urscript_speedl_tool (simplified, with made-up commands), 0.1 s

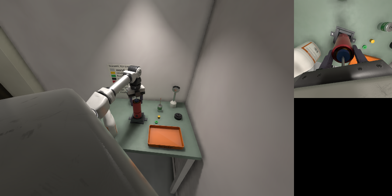R -73 422 543, -1 100 0, 91 1 41, 59. Base. Head 46 35. Camera 1480, 0 57 82, 100 0 0

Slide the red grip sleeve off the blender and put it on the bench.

speedl(in_tool([-0.003, 0.007, -0.122, 0.00, 0.00, 0.00]), a=5)
rq_move(132)
set_base([0.000, 0.000, 0.00])
set_head([0.00, 0.00])
